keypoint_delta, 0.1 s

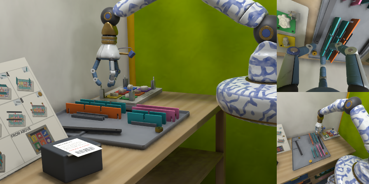R -135 377 1731, -9 99 -14, -61 -17 -78, 42, tips 0 -29 146, 25 14 146, -25 15 146. Base. Camera 1286, -1 24 97, 100 4 0

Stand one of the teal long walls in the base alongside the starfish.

R482514477497502504512499484t500500500i500500500m500500500 B500500500
